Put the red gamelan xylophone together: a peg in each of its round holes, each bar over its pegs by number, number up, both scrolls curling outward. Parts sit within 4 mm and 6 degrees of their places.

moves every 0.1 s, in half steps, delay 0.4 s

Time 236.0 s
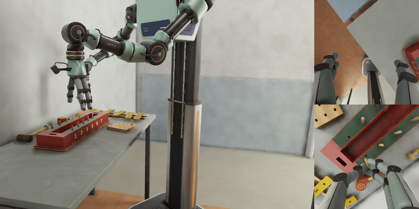C511 R383576632498600490423492436000t500494644i512509646m488501644e439478680 L429538459500600500436500577126t500575645i512426647m488426647e494493504

hold
R502500501
hold
hold
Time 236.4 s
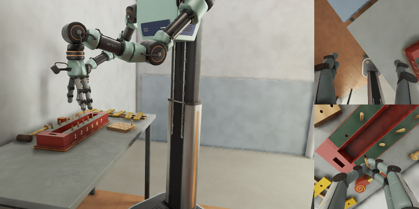C511 R383579632498600491423492436000t500494644i512509646m488501644e440481679 L429538459500600500436500577126t500575645i512426647m488426647e494493504

hold
hold
hold
hold
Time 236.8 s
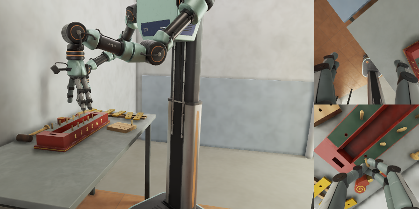C511 R383579632497600491423492436000t500494644i512509646m488501644e440481679 L429538459500600500436500577126t500575645i512426647m488426647e494493504

R507502498497502503500
R512504495494502505500
R512506495494500507500
R509506498
R506506500497500503500
R504506499
R504506501500500500500
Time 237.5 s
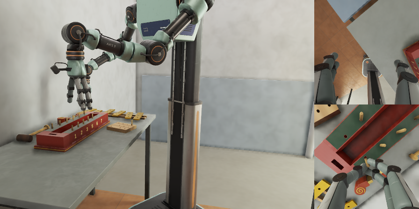C511 R384580631494599488423488437000t500494644i512509646m488501644e442481680 L429538459500600500436500577126t500575645i512426647m488426647e494493504

R502506501
Rt500512494i500483492
R504504501
hold
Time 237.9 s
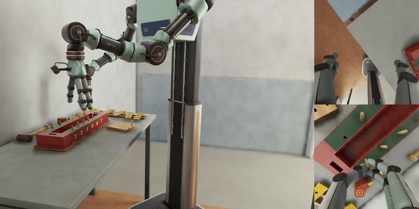C511 R384582631493599486423486437000t500494644i512509646m488501644e443482680 L429538459500600500436500577126t500575645i512426647m488426647e494493504

hold
R502498501
R502494501
R502492501
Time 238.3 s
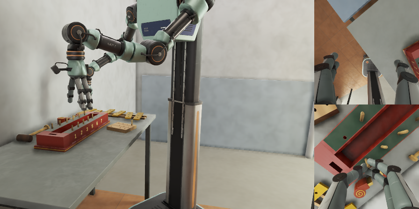C511 R384582631493599486423486437000t500495644i512509646m488501644e443482679 L430538459500600500436500577126t500575645i512426647m488426647e494493504

R502488501
R502488501
R501490504
hold
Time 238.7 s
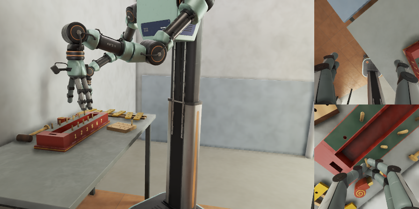C511 R384582631494599487423487437000t500494644i512509646m488501644e443482680 L429538459500600500436500577126t500575645i512426647m488426647e494493504

R501496502
R502496501
hold
hold
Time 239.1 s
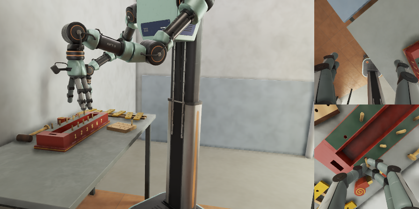C511 R384580632493599487423486437000t500494644i512509646m488501644e442480681 L429538459500600500436500577126t500575645i512426647m488426647e494493504

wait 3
R502498501
hold
hold
R505500497502500501500
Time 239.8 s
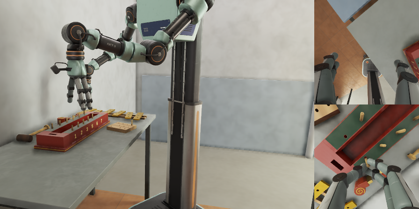C511 R384580632494599487423487437000t500494644i512509646m488501644e441480681 L429538459500600500436500577126t500575645i512426647m488426647e494493504

R506502495
R506504495502500499500
R504506499
R504508499
R504506499
R504504501t500511495i500483491
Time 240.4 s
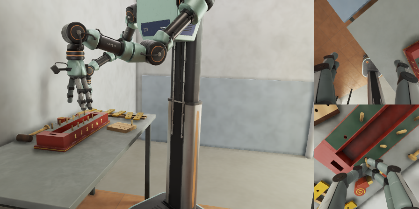C511 R384581631494599488423488437000t500494644i512509646m488501644e442482680 L429538459500600500436500577126t500575645i512426647m488426647e494493504

hold
hold
hold
R502500501t500506498i500491497m500497499
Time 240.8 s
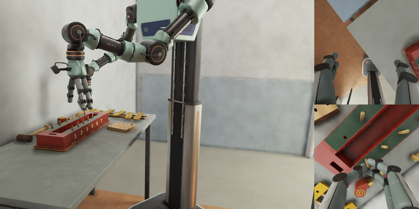C511 R384582631494599488423488437000t500494644i512509646m488501644e443483679 L430538459500600500436500577126t500575645i512426647m488426647e494493504

R502498499t500501500i500500501m500499500
Rt500499500i500501500m500502500
R504498501t500497499i500502499m500503499
Rt500496500i500503499m500504500
Rt500494500i500505500m500508501
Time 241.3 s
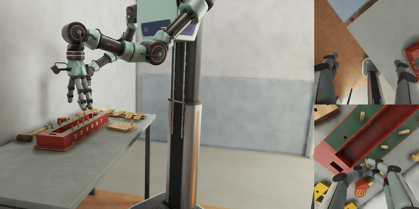C511 R384582631494599488423488437000t500493645i512510647m488502644e443483679 L429538459500600500436500577126t500575645i512426647m488426647e494493504

R502494499t500494501i500505500m500509502
R502490499i500502501m500508502
R502488499
R502486501t500498500i500499500m500503501
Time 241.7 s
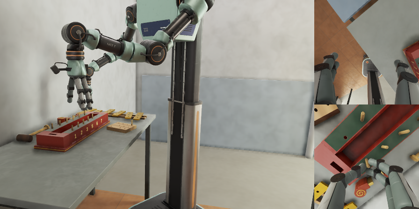C511 R384582631494599488423488437004t500489645i512513646m488506644e443483679 L429538459500600500436500577126t500575645i512426647m488426647e494493504

hold
hold
R504498499
hold
